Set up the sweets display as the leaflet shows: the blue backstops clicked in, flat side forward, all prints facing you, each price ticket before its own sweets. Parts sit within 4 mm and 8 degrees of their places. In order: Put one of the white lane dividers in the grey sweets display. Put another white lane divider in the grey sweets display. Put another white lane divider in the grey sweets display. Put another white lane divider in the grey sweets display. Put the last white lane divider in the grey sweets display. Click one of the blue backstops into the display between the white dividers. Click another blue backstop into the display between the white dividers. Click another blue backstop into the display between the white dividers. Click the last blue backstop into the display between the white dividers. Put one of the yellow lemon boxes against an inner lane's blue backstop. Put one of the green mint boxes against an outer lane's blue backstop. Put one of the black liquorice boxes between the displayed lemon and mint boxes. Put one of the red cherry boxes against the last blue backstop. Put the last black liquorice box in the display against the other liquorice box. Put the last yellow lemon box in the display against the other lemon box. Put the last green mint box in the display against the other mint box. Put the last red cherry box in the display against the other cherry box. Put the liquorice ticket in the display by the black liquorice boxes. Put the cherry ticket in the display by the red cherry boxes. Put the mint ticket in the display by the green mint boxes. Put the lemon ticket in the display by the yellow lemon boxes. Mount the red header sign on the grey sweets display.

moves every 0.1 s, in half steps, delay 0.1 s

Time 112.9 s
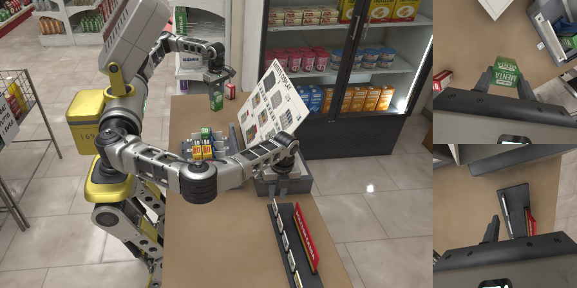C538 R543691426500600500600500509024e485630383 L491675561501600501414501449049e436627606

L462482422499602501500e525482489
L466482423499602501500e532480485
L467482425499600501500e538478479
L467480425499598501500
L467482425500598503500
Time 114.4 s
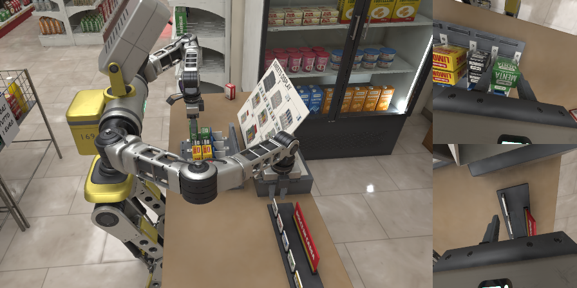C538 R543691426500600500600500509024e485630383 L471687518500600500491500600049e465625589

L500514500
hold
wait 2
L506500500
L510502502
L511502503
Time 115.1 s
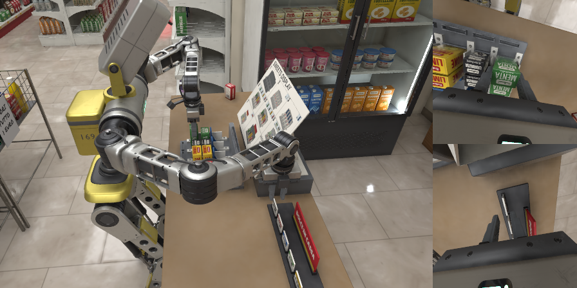C538 R543691426500600500600500509024e485630383 L472689518500600500491500600049e465626589

L507504502
L503508500
L501510499
L500508500
L500508500
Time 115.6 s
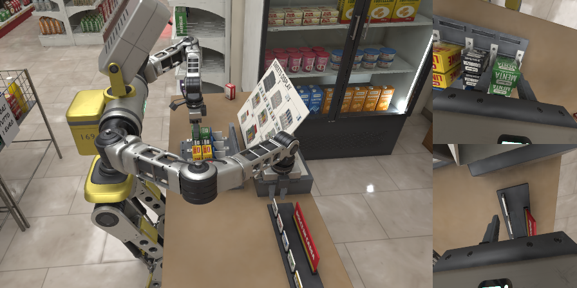C538 R543691426500600500600500509024e485630383 L473691518500600501491499600049e465627589

L500508500
L500510500
L499510501
L497508500
L499508499
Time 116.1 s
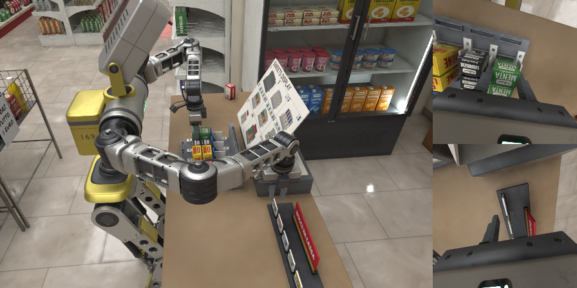C538 R543691426500600500600500509024e485630383 L473694518500600501491499600049e466629589

L500506500
L500504500
hold
hold
L500500500
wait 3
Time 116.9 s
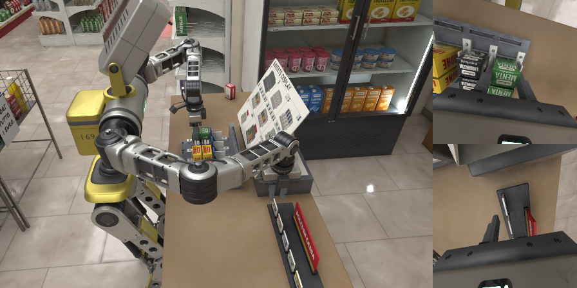C538 R543691426500600500600500509024e485630383 L473694518500600500491500600049e466629589

L500500500500500500510
L500500500500500500508
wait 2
L500498500
L500486500
L500468500
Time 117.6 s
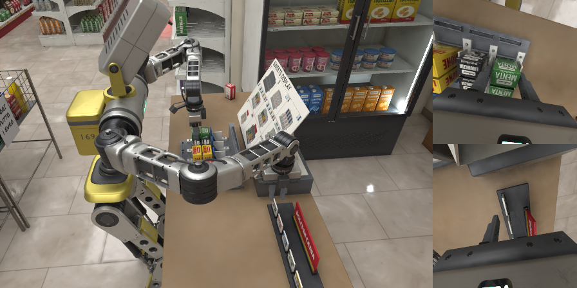C538 R543691426500600500600500509024e485630383 L473692518500600500491500600057e465629589

L501440501
L503422506500494500509
L510430529500474500500
L520450555500448500500
L528472582500424500500e428498552
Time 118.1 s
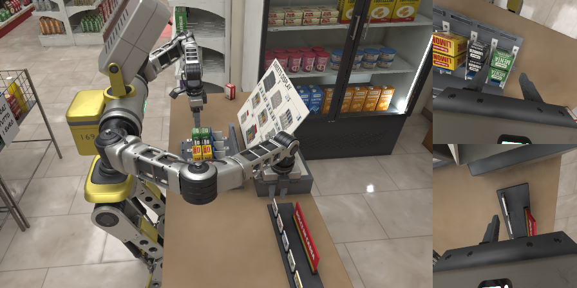C538 R543691426500600500600500509024e485630383 L476675526500600500463500593066e458622594

L535490598500406500500e419510554
L537504604500400500500e423520546
L537510607500398500500
L537512607500398500500
L537512607500398500500
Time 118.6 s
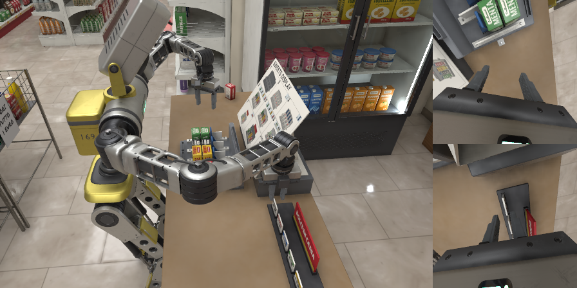C538 R543691426500600500600500509024e485630383 L485676552500600499405500532066e437627606

L537512607503400500500
L539512605503400500500
L539514605501398499500
L537512607501398499500e484504503
L537512607501400499500e497496500
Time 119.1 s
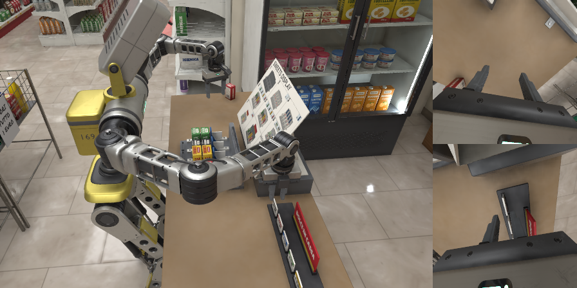C538 R543691426500600500600500509024e485630383 L496680585500600499427500432066e428631609

L541512605501400499500
L540512604500398500500
L539512605501400501500
L539512605503400500500
L540510601504402499500
